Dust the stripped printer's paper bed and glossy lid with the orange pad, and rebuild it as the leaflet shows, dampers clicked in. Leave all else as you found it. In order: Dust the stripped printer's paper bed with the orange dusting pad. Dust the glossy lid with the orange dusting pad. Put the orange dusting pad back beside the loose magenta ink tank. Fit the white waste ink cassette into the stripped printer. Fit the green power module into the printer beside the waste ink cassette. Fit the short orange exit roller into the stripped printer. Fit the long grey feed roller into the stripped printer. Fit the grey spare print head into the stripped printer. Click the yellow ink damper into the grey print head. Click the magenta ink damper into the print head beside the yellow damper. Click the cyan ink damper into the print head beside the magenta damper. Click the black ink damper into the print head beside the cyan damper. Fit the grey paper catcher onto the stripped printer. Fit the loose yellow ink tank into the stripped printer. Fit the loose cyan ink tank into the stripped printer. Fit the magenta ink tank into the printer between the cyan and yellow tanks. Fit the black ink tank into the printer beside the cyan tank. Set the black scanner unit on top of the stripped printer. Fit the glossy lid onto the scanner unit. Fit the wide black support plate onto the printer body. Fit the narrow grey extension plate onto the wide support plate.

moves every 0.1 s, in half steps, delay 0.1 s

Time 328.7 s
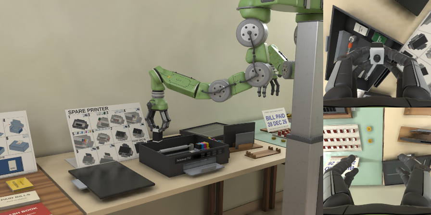C509 R659570775500600500418500443099t519442646i518558646m482557647r482443646e668528701 L496595658499600499414500551027t519521646i518478646m482479646r482522646e565544624

L559498600502518498500
L574498589502518498500
L587498576502518500500
L601498558500518500500
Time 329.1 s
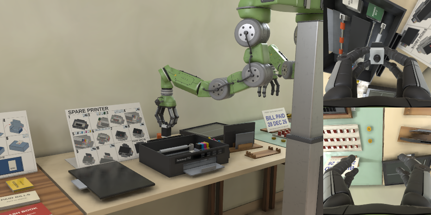C509 R660570775500600500418500443099t519442646i518558646m482557647r482443646e668528701 L507595676499600500420500560027t519521646i518478646m482479646r482522646e567544628

L609498542500516500500
L614500525500516498500
L618500511502516498500
L617498499502516498500
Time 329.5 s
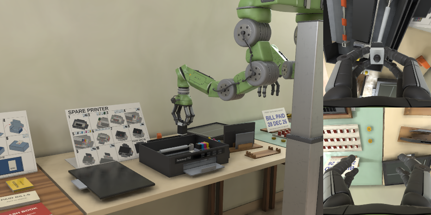C509 R660570775500600500418500443099t519442646i518558646m482557647r482443646e668528701 L532595686499600499429499570027t519521646i518478646m482479646r482522646e580545625

L617500491500514498500
L618502487500514498500
L618504487500514500500
L614510486500512498500
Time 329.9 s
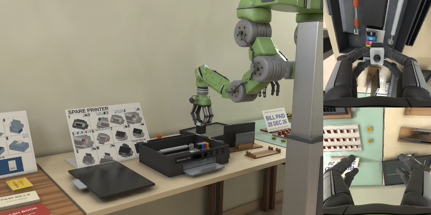C509 R660570775500600500418500443099t519442646i518558646m482557647r482443646e668528701 L556595685498600500437499577027t519521646i518478646m482479646r482522646e590545614

L608520486498512498500
L589534488498510498500
L567542490500508498500
L539540494
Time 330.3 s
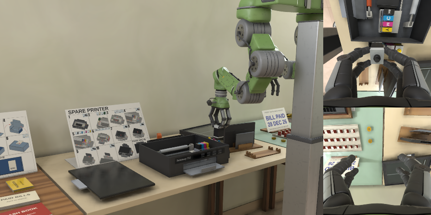C509 R660570775500600500418500443099t519442646i518558646m482557647r482443646e668528701 L576600683498600499443499582027t519521646i518478646m482479646r482522646e592547607

L516530495500502498500
L502518498
L500510498
hold
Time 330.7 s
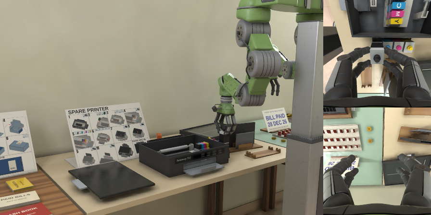C509 R660570775500600500418500443099t519442646i518558646m482557647r482443646e668528701 L579606683499600499444500583027t519521646i518478646m482479646r482522646e592548607

hold
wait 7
L498500496
hold
hold
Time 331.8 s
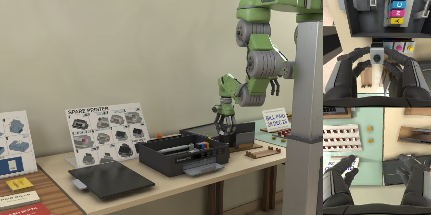C509 R660570775500600500418500443099t519442646i518558646m482557647r482443646e668528701 L579606682499600500444500583027t519521646i518478646m482479646r482522646e592548607

hold
L500506498502500498500
L500516498
L498534498502500498500
L498544498
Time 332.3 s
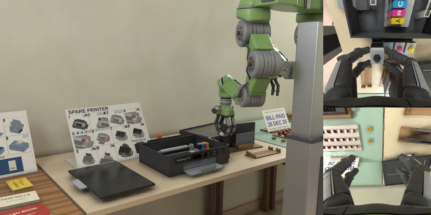C509 R660570775500600500418500443099t519442646i518558646m482557647r482443646e668528701 L579608682500600500444500583027t519521646i518478646m482479646r482522646e592549606

L500542498
L500532498
L500524498
L500520498
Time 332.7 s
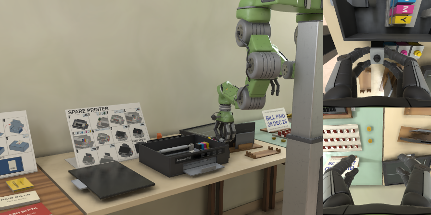C509 R660570775500600500418500443099t519442646i518558646m482557647r482443646e668528701 L579617682500600501444500583027t519521646i518478646m482479646r482521646e592552606

L500514496
L500508498
hold
hold
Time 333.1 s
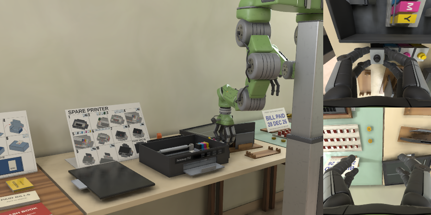C509 R660570775500600500418500443099t519442646i518558646m482557647r482443646e668528701 L579619682500600501444499583027t519521646i518478646m482479646r482521646e592552606

Lt500489497i500518494m500518494r500482494
Lt500496499i500506498m500506498r500494498
Lt500501500i500499500m500499500r500501500
Lt500501500i500499500m500499500r500501500
Lt500502500i500499500m500499500r500502500
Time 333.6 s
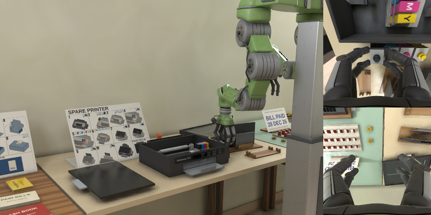C509 R660570775500600500418500443099t519442646i518558646m482557647r482443646e668528701 L579619682500600501444499583030t519522646i518476646m482476646r482522646e592552606

Lt500503500i500499500m500499500r500503500
L498502498t500507500i500495500m500495500r500507500
Lt500510501i500493500m500492500r500510501
Lt500511501i500495500m500494500r500512501
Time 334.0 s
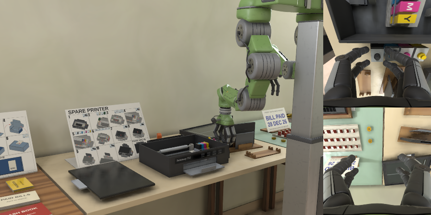C509 R660570775500600500418500443099t519442646i518558646m482557647r482443646e668528701 L579619682500600501444499583037t519526645i518473646m482473646r482525645e592552606

Lt500509501r500510501
Lr500508501
Lt500502500i500501500m500502500r500503501
Lt500493499i500509498m500510498r500490499
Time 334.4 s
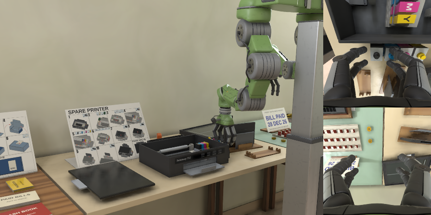C509 R660570775500600500418500443099t519442646i518558646m482557647r482443646e668528701 L579619682500600501444499583050t519535646i518469646m482469647r482533646e592552606

Lt500485497i500518495m500519495r500480496
Lt500481495i500524492m500524492r500474492
Lt500504501i500491502m500491502r500507502
hold
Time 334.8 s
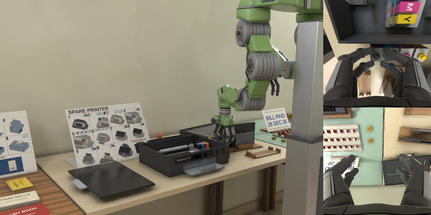C509 R660570775500600500418500443099t519442646i518558646m482557647r482443646e668528701 L579620682500600501444499583018t519521643i518486642m482487642r482514642e592553606

Lt500506503i500488505m500487505r500512505
Lt500506502i500492502m500492502r500510502
Lt500507501i500494500m500494500r500511501
Lt499508501r500513501
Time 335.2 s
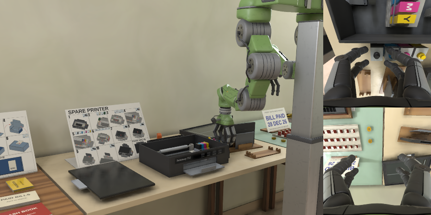C509 R660570775500600500418500443099t519442646i518558646m482557647r482443646e668528701 L579619682500600501444499583046t519531647i518469647m482470647r482529646e592552606

Lt499507501i500497500r500511501
Lm500498500r500509501
Lt500503500
hold
